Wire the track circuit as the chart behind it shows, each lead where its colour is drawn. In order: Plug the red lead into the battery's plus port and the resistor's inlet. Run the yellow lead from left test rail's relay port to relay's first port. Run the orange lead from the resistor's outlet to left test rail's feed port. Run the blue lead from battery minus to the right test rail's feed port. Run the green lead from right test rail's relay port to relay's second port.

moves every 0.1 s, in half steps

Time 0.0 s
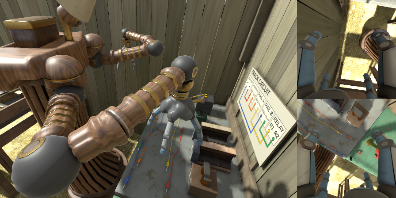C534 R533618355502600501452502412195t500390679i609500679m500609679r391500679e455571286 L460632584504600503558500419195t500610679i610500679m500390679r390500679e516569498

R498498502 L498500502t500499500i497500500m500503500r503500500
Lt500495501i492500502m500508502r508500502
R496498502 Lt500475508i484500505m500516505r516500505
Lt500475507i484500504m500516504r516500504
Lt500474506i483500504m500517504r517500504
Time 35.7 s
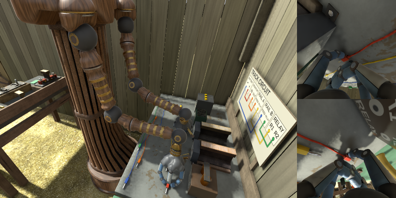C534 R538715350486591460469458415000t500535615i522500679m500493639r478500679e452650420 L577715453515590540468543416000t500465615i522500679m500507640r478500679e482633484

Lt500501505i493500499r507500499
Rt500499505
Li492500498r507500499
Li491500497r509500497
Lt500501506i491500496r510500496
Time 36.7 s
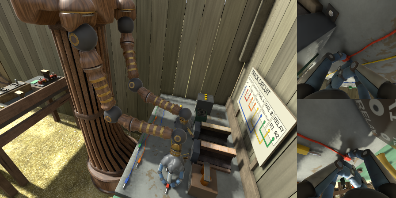C534 R538715350486591460469458415000t500535615i522500679m500493640r478500679e452650420 L577715453516590540468543416000t500465615i514500679m500507639r486500679e482633484

Rt500499505
hold
Ri493500500r507500500
hold
Rt500499506i492500499r507500499
Rt500500507i490500497r509500497
Ri489500495r510500496
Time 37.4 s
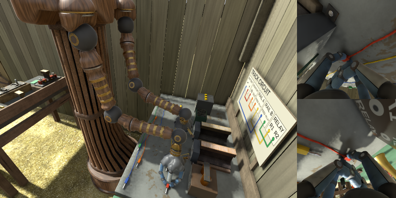C534 R538715350486591460469458415000t500535615i515500679m500492639r484500679e452650420 L577715453516590540468543416000t500465614i515500679m500508639r486500679e482633484

Ri489500494r510500495
Rr510500495
Rt500499505
Ri490500495
hold
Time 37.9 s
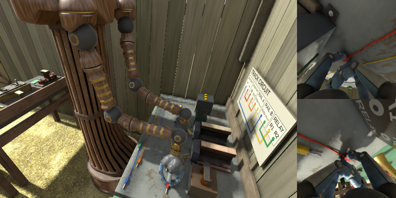C534 R538715350486591460469458415000t500535615i514500679m500493639r485500679e452650420 L577715453516590540468543416000t500465615i515500679m500508639r486500679e482633484

hold
R499476509500494500500 L496482510498508501500
R504454520500484500500 L495464519500518500500
R508438542500476500500 L496448534500526500500
R512432562498470501500 L498440548500532500500e467532546
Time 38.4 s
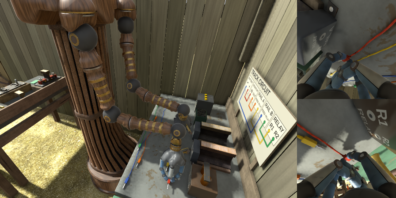C534 R539707354490591459478458412000t500535614i514500679m500492639r485500679e449651422 L577708456520591537457542420000t500466615i515500679m500508639r486500679e477638490

R520438576498466501500 L503444561500534500500e471536557
R523452583500466500500 L507454571500536500500e482536568
R526464591500466500500 L512464577503536501500
R527470593500466500500 L515470580503536501500
R528476595501466502500 L516476582500534500500
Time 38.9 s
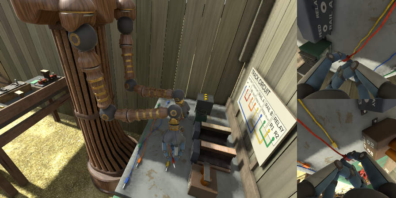C534 R546694378505591458508457410000t500535615i514500679m500492639r485500679e443652427 L580696475532591528433542440000t500465614i515500679m500508639r486500679e471648511

R528480595501466502500 L517480584500534500500
R526486595500468500500 L519486583502536499500
R526490597500468500500 L521490584502536499500
R526490597500466500500 L521494584500534500500
R528492595500466500500 L523498583500536500500
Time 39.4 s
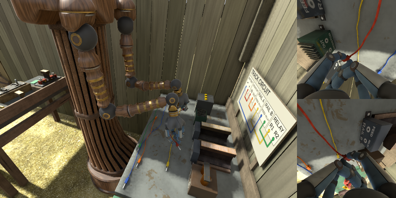C534 R554690404517590461537457417000t500534615i514500679m500492639r485500679e441653430 L586692497539590516416543466000t500466615i515500679m500508640r486500679e470653536

R528496595502466499500 L525502583500536500500
R528498595502464499500 L524504581500536500500
R527498593502466499500 L525508578500536500500
R528500595502466499500 L527514577500536500500e498500542
R526500591500466500500 L532520573500536500500e501500528
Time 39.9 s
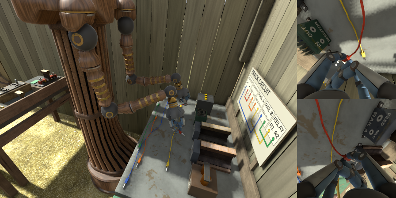C534 R563690431529591469562457434000t500535614i514500679m500492639r485500679e444652433 L594695519542591502409542497000t500465614i515500679m500508639r486500679e468654553

R525500587500466500500 L533526564499536498500e502500506
R522502575502466499500 L528530549499534498500e504500483
R517502558502468499500 L524530533500532500500e510500461
R509500539502474499500 L517522515502526499500
R505500522502484499500 L508514503502516499500
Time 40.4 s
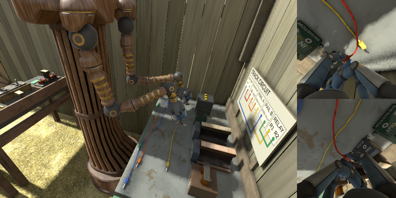C534 R569691450536591478579457455000t500534615i514500679m500492640r485500679e447652434 L602703530540591488413542525000t500465615i515500679m500508640r486500679e470654548

R501500508502492499500 L502506499501508497500
R499498503
hold
hold
L497498499
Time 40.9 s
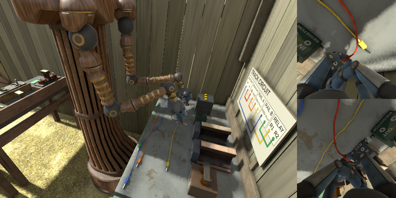C534 R570691452537591480580458458000t500535614i514500679m500492639r485500679e447652434 L602704530541590487414543528000t500465614i515500679m500508639r486500679e470654548

hold
R496500495
R495500493
hold
hold
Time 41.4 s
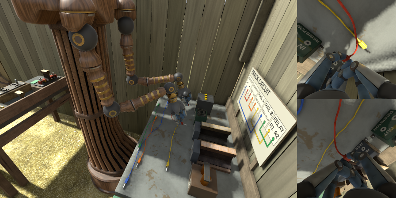C534 R569691451537591480580458458000t500535615i514500679m500492639r485500679e447652434 L602704530541590487414543528000t500465615i515500679m500508639r486500679e470654548

L505498496501500502500
L514498492
L519498488
L520498492500500500500
L517498493
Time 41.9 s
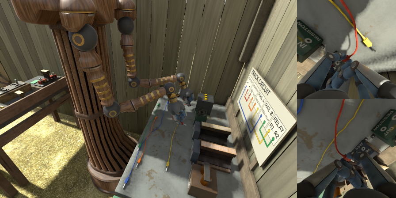C534 R570691451537591480580458458000t500535614i514500679m500492639r485500679e447652434 L607704529540591486414542528000t500465614i515500679m500508639r486500679e475652534

L513496495
L510496494
L509498496
L507498497
L505498496
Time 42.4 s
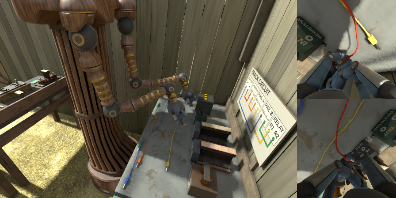C534 R569691451537591480580458458000t500535615i514500679m500492639r485500679e447652434 L610704527540591487414542528000t500465614i515500679m500508639r486500679e479651527

L502498499
hold
hold
hold
L497498499
hold
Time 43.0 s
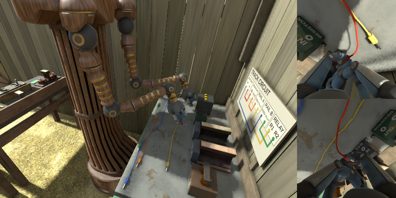C534 R569691451537591480580458458000t500534615i514500679m500492639r485500679e447652434 L611704527540591487414542528000t500466615i515500679m500508640r486500679e479651527

L497498497
L496498495
hold
hold
hold
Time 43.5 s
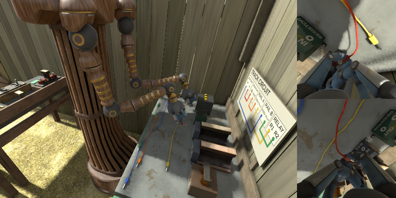C534 R569691451537591480580458458000t500535614i514500679m500492639r485500679e447652434 L611704527540591487414542528000t500465614i515500679m500508639r486500679e479651527

L501500497497500488500e480508525
L505502496492500475500
L507500497490500470500
L512496497490500470500
L513496495488502470500e474498616
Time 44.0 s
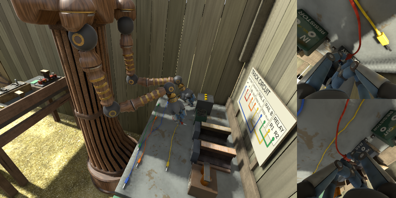C534 R569691451537591480580458458000t500535615i514500679m500492640r485500679e447652434 L614704526559579482425562524000t500465615i513500679m500508640r488501678e470654550

L514498492487502468500e476494594
L512502493491500478500i495500498m500507489r504500498e486496546
L514500492t500500506i497501499e502502495
L516500491t500500507i495501498r505500498
L511500491
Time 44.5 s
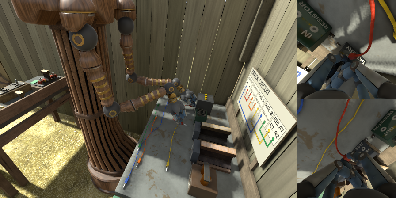C534 R570691451537591480580458458000t500535614i514500679m500492639r485500679e447652434 L619703524568570478433572521000t500465614i508500677m500508639r492500676e468653558

L505498496
Lm499507488
Lt500501505m499507488
hold
hold
Li507499502r492499502
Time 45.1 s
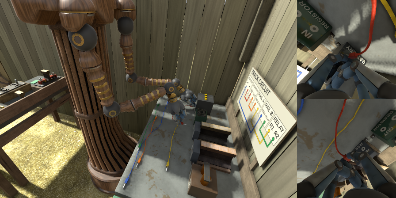C534 R569691451537591480580458458000t500535615i514500679m500492639r485500679e447652434 L619703524569569478434572521000t500466614i508502677m500508639r492501676e468653559

Lt500500507i507499501r493499501
Li507498501
Li507497501r493497501
Li507495500r493496500
Li507494500r493495500
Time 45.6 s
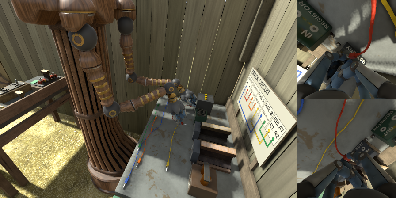C534 R569691451537591480580458458000t500535614i514500679m500492639r485500679e447652434 L619703524569569477434573521000t500465615i515500676m500508639r485500675e468653559

Lt500501505i508494500r492495501
Li511495504r488495504
Li515496506r485496506
hold
Lt500500506i502502502r500502502
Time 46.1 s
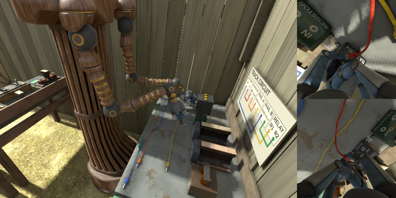C534 R569691451537591480580458458000t500535614i514500679m500492639r485500679e447652434 L619703525568570478434572521000t500466614i522499676m500508639r478500677e468653558

Lt500500507i498503501r504502500
L498500496i494503500r507501500
L474506506i493501500r506499500e485496532
L445512514i500499502r499498502e466490570
L438514519t500501505i504498501r496499501e464488577
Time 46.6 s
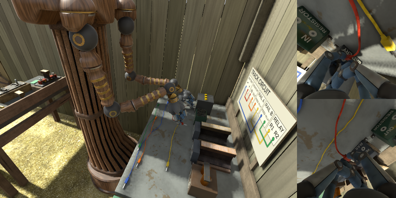C534 R570691451537591480580458458000t500534615i514500679m500492640r485500679e447652434 L612706526568570478434572521000t500465615i518502678m500507639r482500678e464652567

L449510512i505498501r494499501
L470506506
Lt500501506
Li501500500r499500500
Lt500500507
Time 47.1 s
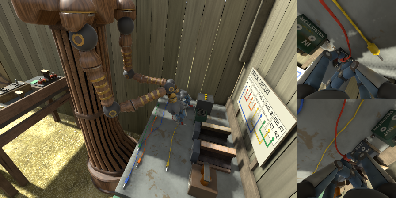C534 R570691451537591480580458458000t500535614i514500679m500492639r485500679e447652434 L607707528568570478434572521000t500465614i522500679m500508639r477500679e460651575

hold
Li496500500r505500500
Li493500500r507500500
Lt500501505
Li493500499r507500499
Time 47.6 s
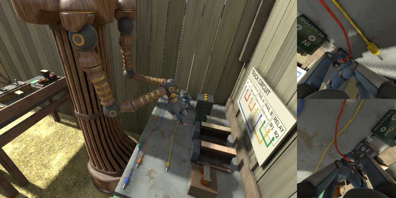C534 R569691451537591480580458458000t500535615i514500679m500492640r485500679e447652434 L607707528568570478433572521000t500465614i516500679m500507639r483500679e460651575

Li493500498r507500498
Lt500501506i492500498r508500498
Lt500501507i492500498r508500498
Li492500498r507500498
Li491499496r509500497
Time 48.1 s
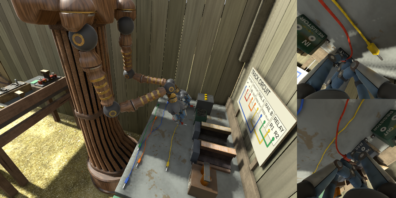C534 R569691451537591480580458458000t500535614i514500679m500492639r485500679e447652434 L607707528568570478433572521000t500465614i511501679m500508639r489500679e460651575

Li488499494r511500495
Li486498491r513499492
Lt500501505r514499491
Lr514499491
hold
L499494498
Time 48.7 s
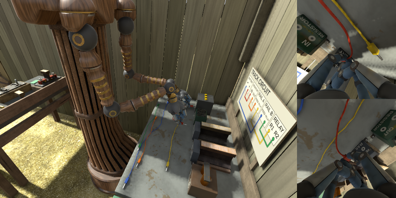C534 R569691451537591480580458458000t500535615i514500679m500492639r485500679e447652434 L607707528568570478433572521000t500465614i510500679m500508639r490500679e460651575

L503490497
L507492495
L509496494
L513496495
L519494492t500500508i492498496r507497496
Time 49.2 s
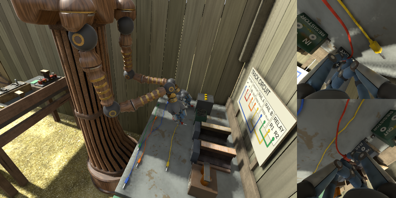C534 R569691451537591480580458458000t500535614i514500679m500492639r485500679e447652434 L608706528568570478433571521000t500466614i510502678m500508639r490503678e461651573

L521494489t500500506i488496493r510494494
L520496490t500501505i486495491r513492492
L521496489i486492491r514490491
L524496486t500501506i486490491r514490491
L521496487i486491491r514490491
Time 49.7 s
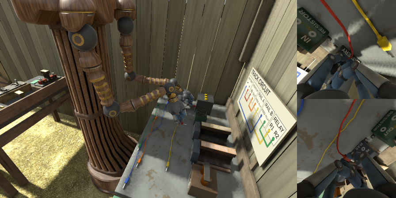C534 R569691451537591480580458458000t500535614i514500679m500492639r485500679e447652434 L613705527567571478433571521000t500466614i509501677m500508639r489503678e464653566

L519496488
L513498490t500500508i495498498r506496498
L503500492i492496497r509492497
L494502496i490494496r509489497
L487504499t500501505i489492494
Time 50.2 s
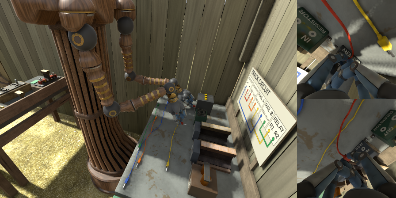C534 R570691451537591480580458458000t500535614i514500679m500492639r485500679e447652434 L613705527568570478433571521000t500465615i509500678m500507639r489502679e464652567

L488502498i486493492r513490493
Li486497491r515492491
Lt500501506i486502491r515496491
hold
L500498494t500501507i504501500r497501499
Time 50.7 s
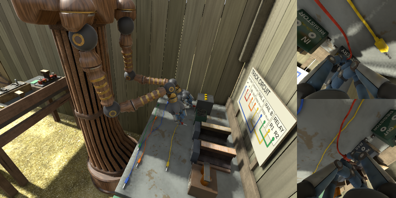C534 R569691451537591480580458458000t500535614i514500679m500492639r485500679e447652434 L611706527568570478433571521000t500465614i508495677m500508639r489497679e463652569

Li507499501r493499501e505498502
hold
Li507499501r493498501
Lt500501505i507500500r493497500
Li507500500r493497500
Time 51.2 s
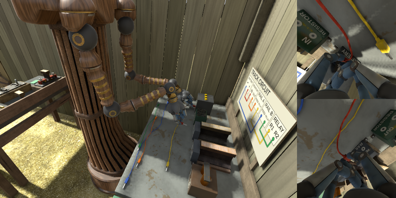C534 R569691451537591480580458458000t500535615i514500679m500492640r485500679e447652434 L611706526568570478433572521000t500465614i517494678m500508639r479495680e463652570

Li505502500r496501499
Lt500501506i503504501r500504499
Lt500500507i502504501
Li502503501r501503500
Li501502501r501502500
Li501502500
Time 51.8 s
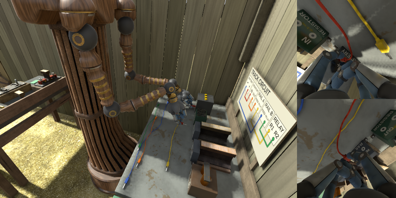C534 R569691451537591480580458458000t500535614i514500679m500492639r485500679e447652434 L611706526568570478433572521000t500465614i522499679m500508639r477499679e463652570

hold
Lt500501505
L494494500501494502500
L489490500501486502500
L482486499502478504500t500501506
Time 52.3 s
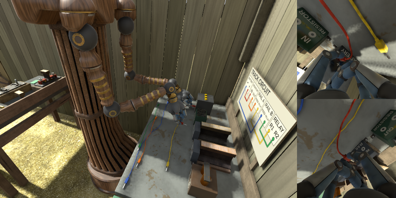C534 R570691451537591480580458458000t500535614i514500679m500492640r485500679e447652434 L611705527568571481432571518000t500465614i522500679m500508639r478500679e462652569

L478484498503470507500t500501507
L477482501502464510500
L477480501501462508500
L477480501501460508500
L477482501499460509500
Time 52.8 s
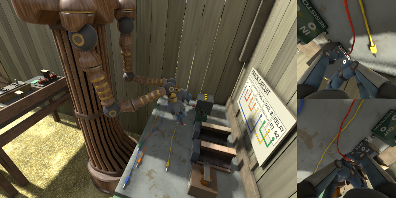C534 R569691451537591480580458458000t500535614i514500679m500492639r485500679e447652434 L604701528565576504425565495000t500465614i522500679m500508639r478500679e461653563

L477480501499462509500t500501505
L475482502500462511500
L474484500497462510500
L475486502497462510500t500501506
L475488502497462510500t500500507
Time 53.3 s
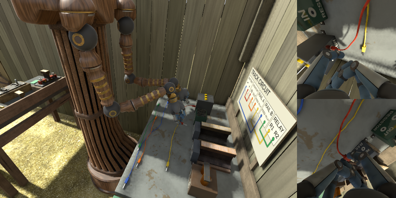C534 R569691451537591480580458458000t500535614i514500679m500492639r485500679e447652434 L598697530554581524427559466000t500466614i522500679m500508639r478500679e465654553

L474490500497462508500
L474494500497462508500
L474502500495462509500
L478512500495462509500
L483518500494462507500t500501505
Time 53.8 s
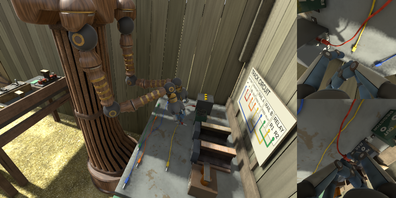C534 R569691451537591480580458458000t500535614i514500679m500492639r485500679e447652434 L591697531537586536440551439000t500465615i522500679m500507639r478500679e469654544

L489522500494462507500
L495524498494462507500
L498520496493464505500t500501506
L499516498493464503500t500501507
L499512498494470502500e525492455
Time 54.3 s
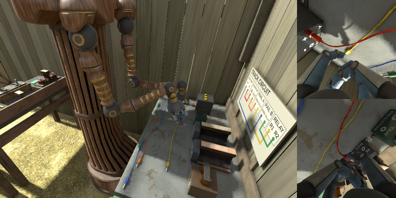C534 R570691451537591480580458458000t500535614i514500679m500492639r485500679e447652434 L589704530518590540464544418000t500465614i522500679m500508639r478500679e477652532

L498508501496480502500
L497502499498490501500
L498498501
Lt500501505
hold
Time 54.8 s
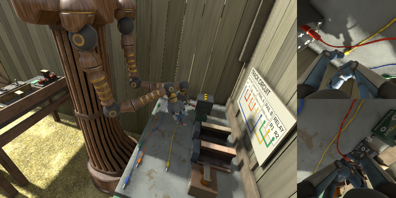C534 R569691451537591480580458458000t500535615i514500679m500492640r485500679e447652434 L589705531514590540472543414000t500465614i522500679m500508639r478500679e479651528

hold
L500504504t500501506
L500512511t500500507
L501522513
L501530513
L500530511498500501500
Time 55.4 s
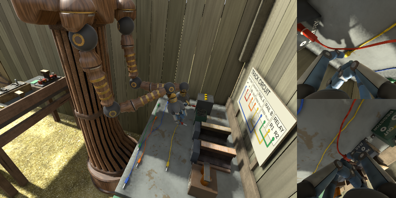C534 R569691451537591480580458458000t500535614i514500679m500492639r485500679e447652434 L590710533513590540472543414000t500465614i522500679m500508639r478500679e479651529

L500526504
L500518500t500501505
L497510499
L497504499
Lt500501506
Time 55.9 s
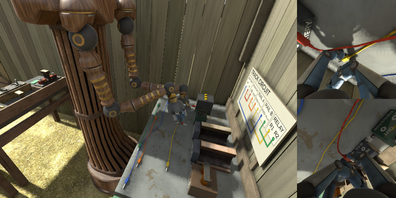C534 R569691451537591480580458458000t500535614i514500679m500492640r485500679e447652434 L590715534513591540471542414000t500465614i522500679m500508639r478500679e479651530

Lt500501507
L498498501
hold
hold
hold
Lt500501505
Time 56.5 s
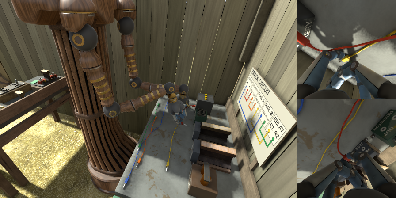C534 R569691451537591480580458458000t500535614i514500679m500492640r485500679e447652434 L590715534513591540471542414000t500465614i522500679m500508639r478500679e479651530

hold
hold
Lt500501506
Lt500500507
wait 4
Lt500501505
hold
hold
Lt500501506
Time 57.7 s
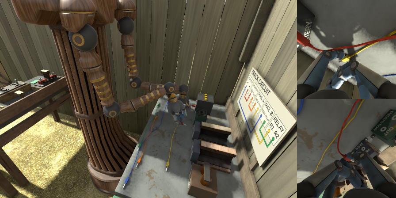C534 R569691451537591480580458458000t500535614i514500679m500492639r485500679e447652434 L590715534513591540471542414000t500465614i522500679m500508639r478500679e479651530

Lt500501507
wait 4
Lt500501505
hold
hold
Lt500501506
Lt500500507
hold
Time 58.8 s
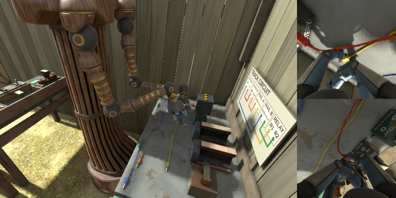C534 R569691451537591480580458458000t500535614i514500679m500492639r485500679e447652434 L590715534513591540471542414000t500465614i522500679m500508639r478500679e479651530

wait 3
Lt500501505
hold
hold
Lt500501506
Lt500501507
hold
hold
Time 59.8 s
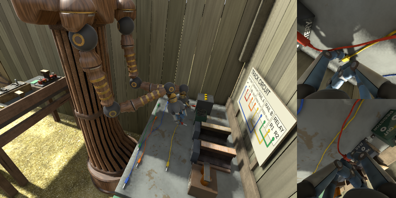C534 R569691451537591480580458458000t500535614i514500679m500492639r485500679e447652434 L590715534513591540471542414000t500465614i522500679m500508639r478500679e479651530

hold
hold
Lt500501505
hold
hold
Lt500501506
Lt500500507
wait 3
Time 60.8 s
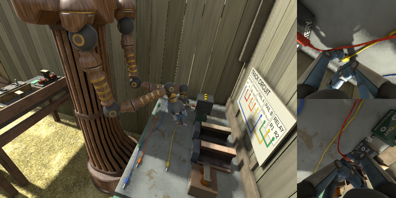C534 R569691451537591480580458458000t500535614i514500679m500492639r485500679e447652434 L590715534513591540471542414000t500465614i522500679m500508639r478500679e479651530

hold
Lt500501505
hold
hold
Lt500501506
Lt500501507
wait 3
